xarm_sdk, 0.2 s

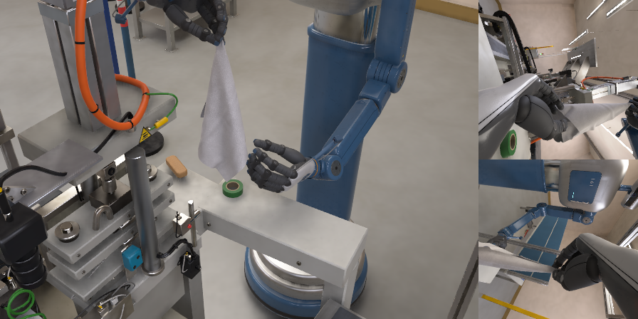R 727 62 493, 12 86 -50, -99 16 4, 0, tips 22 67 173, 31 81 179, 6 66 175, -18 70 173, -39 73 155. L 671 159 163, 41 -74 53, -88 -48 1, 25, tips 21 -43 177, 30 -90 178, 6 -90 178, -18 -90 173, -39 -92 155. Camera 1650 828 1087, -62 -47 -63, -60 80 -1
right.set_servo_cartesian([726.8, 61.6, 492.9, 175.4, 59.7, -103.1])
right.set_gripper_position(0)
right.move_thumb(22.0, 66.8, 173.3)
right.move_index(31.4, 80.8, 178.6)
right.move_middle(5.7, 66.3, 175.4)
right.move_ring(-17.8, 69.6, 172.7)
right.move_little(-39.4, 73.1, 155.1)
left.set_servo_cartesian([671.1, 159.0, 163.3, 0.6, -57.9, 118.3])
left.set_gripper_position(156)
left.move_thumb(21.2, -43.2, 176.6)
left.move_index(29.9, -89.6, 178.1)
left.move_middle(5.6, -89.6, 178.1)
left.move_ring(-17.6, -90.0, 173.0)
left.move_little(-39.2, -92.5, 155.1)

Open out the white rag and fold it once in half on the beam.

right.set_servo_cartesian([726.8, 61.5, 493.0, 175.4, 59.7, -103.1])
right.move_thumb(25.6, 90.1, 162.1)
right.move_index(28.7, 60.8, 170.6)
right.move_middle(6.2, 62.4, 173.3)
right.move_little(-38.8, 73.5, 155.0)
left.set_servo_cartesian([671.2, 158.9, 163.3, 0.6, -57.9, 118.3])
left.set_gripper_position(155)
left.move_thumb(21.2, -43.2, 176.3)
left.move_index(29.9, -89.5, 178.0)
left.move_middle(5.5, -89.4, 178.0)
left.move_ring(-17.6, -90.0, 172.9)
left.move_little(-38.9, -92.3, 155.1)
